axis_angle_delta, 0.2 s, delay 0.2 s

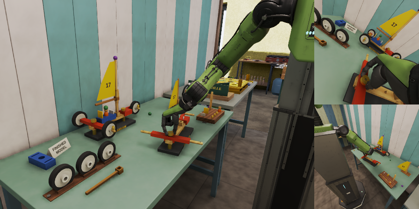R 278 -429 100, -1 1 -100, 24 -97 -2, 1, tips 1 34 125, 29 57 125, 7 44 69, -10 42 62. Base. Camera 915 113 493, -68 -67 -31, -71 70 3

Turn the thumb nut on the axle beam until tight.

position: 0.0 0.0 0.0; rotation: -1.00 0.07 0.02 0.1; gripper: 0.0; thumb: 1.5 1.0 -0.2; index: -0.8 -1.2 -0.5; middle: 0.0 0.0 -0.1; ring: 0.0 0.0 0.0
base: 0.0 0.0 0.0
